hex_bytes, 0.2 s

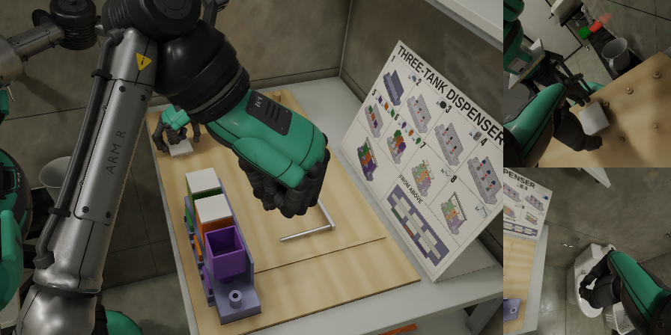R 31 327 303, 0 100 0, 98 0 -21, 0, tips 15 37 123, 18 48 125, 7 44 68, -10 41 61, -22 40 55. L -177 692 844, 0 100 0, 93 0 36, 67, tips 15 -5 125, 24 -87 125, 7 -87 126, -10 -40 66, -21 -39 60. Base. Camera 729, 0 68 73, 100 0 0

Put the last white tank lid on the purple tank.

800800800800800800FFF8008008008008008008008008008008008008008008008028088598008008004BE800800800800800800800800800800800800800800800800800800
